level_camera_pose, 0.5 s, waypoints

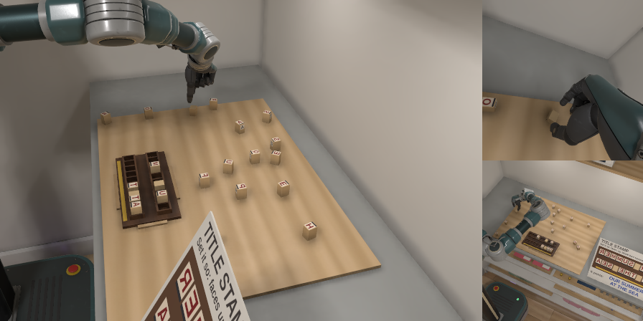R -132 564 1116, -18 98 1, 8 1 100, 21, tips 15 22 124, 15 72 125, 6 43 74, -10 40 66, -21 39 60. Base. Camera 643, 1 58 82, 100 -1 0
R467641529482598501508501600021t500500500i500500500m500500500r500500500l500500500 B500500500

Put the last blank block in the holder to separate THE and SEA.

R468645532482598503516500599020
